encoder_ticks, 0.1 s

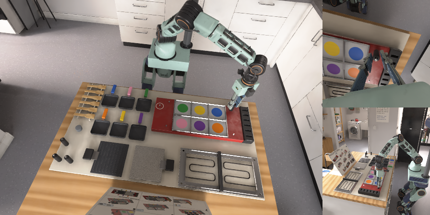R joints -19 43 47 84 -33 68 -137, 396 419 89, 0 0 -100, -48 88 0, 29. Torso joints 353. Base. Camera 1036 79 892, -57 -5 -82, -13 99 4
1834,2536,2588,3004,1671,2817,485,29,353,0,0,2048

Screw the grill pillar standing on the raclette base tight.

1857,2561,2638,2997,1634,2840,266,29,353,0,0,2048
